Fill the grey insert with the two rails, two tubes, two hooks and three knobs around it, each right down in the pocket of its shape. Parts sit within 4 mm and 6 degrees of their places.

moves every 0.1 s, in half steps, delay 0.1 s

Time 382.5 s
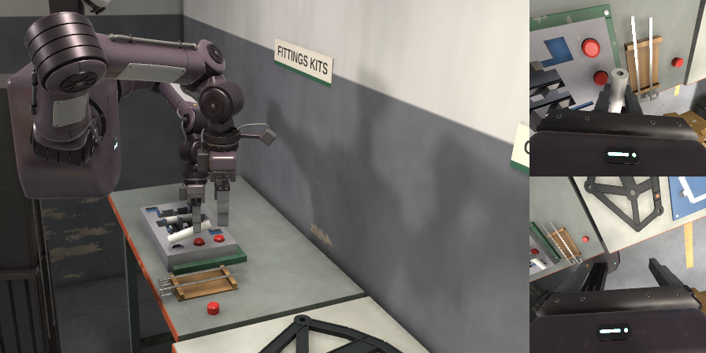C522 R481621506500600500512500401110e430537453 L457683610497596473519474405024e423593688

L479508599524474549500e529484489
L483514596520480535500e521480493
L487520585513488520500e508480499
L491526554506494511500e502490500
L494526523e508500497
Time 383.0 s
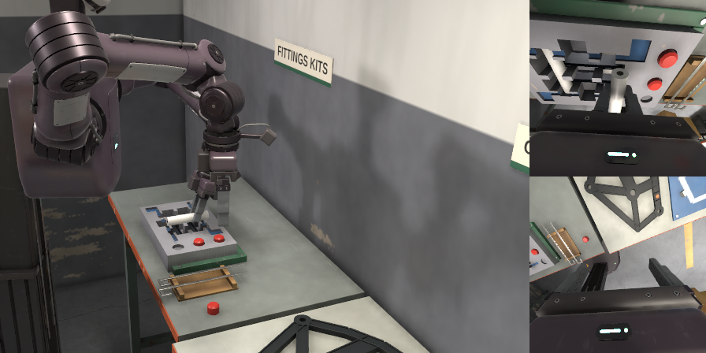C522 R481621506500600500512500401110e430537453 L453687633470594486540499408024e425589687

L497516507
L500504500
hold
hold
hold
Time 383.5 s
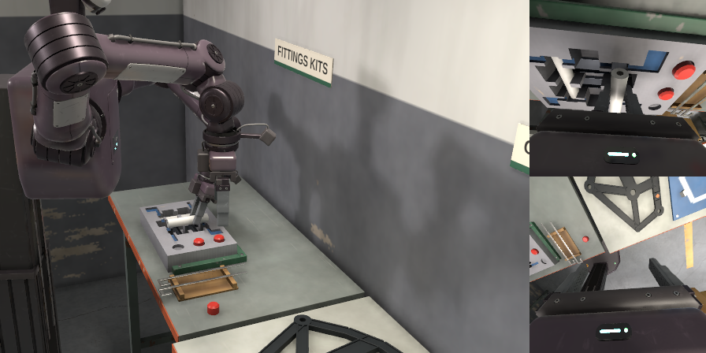C522 R481621506500600500512500401110e430537453 L453690636469594486540500409024e426589687

hold
L498498498
hold
hold
L498498498
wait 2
L498510500
L498520500
L498524500
